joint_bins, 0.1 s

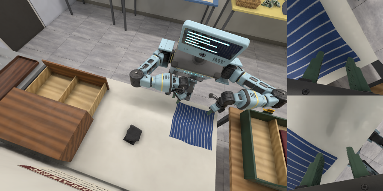R joints 128 25 -83 128 96 -94 -31, 361 -58 53, 2 2 -100, -72 -69 -3, 44. L joints 143 58 -100 137 -81 85 -58, 377 220 49, 3 -3 -100, -70 72 -4, 43. Torso joints 276. Base. Camera 938 -181 969, -50 -12 -86, -31 95 5

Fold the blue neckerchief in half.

128 128 128 127 128 128 128 102 128 128 128 127 128 128 127 100 128 125 135 128
